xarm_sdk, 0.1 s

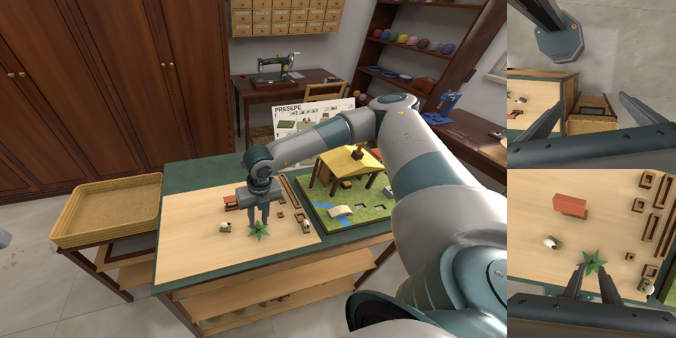R 466 -228 867, -1 0 -100, -14 -99 0, 32. L 462 318 1150, 0 0 -100, 0 100 0, 128. Base. Head -27 41. Camera 130 -38 1449, 67 -34 -66, -45 -89 0
right.set_servo_cartesian([466.4, -227.9, 867.2, 179.9, 0.5, -8.2])
right.set_gripper_position(214)
left.set_servo_cartesian([462.3, 317.7, 1150.1, -180.0, -0.1, -179.9])
left.set_gripper_position(850)
base.move(0.0, 0.0, 0.0)
head.move(-27.0, 41.5)

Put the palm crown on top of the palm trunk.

right.set_servo_cartesian([467.0, -228.5, 847.0, 179.9, 0.5, -8.2])
left.set_servo_cartesian([462.3, 317.6, 1149.7, -180.0, -0.2, -179.9])
base.move(-0.2, 0.0, 0.0)
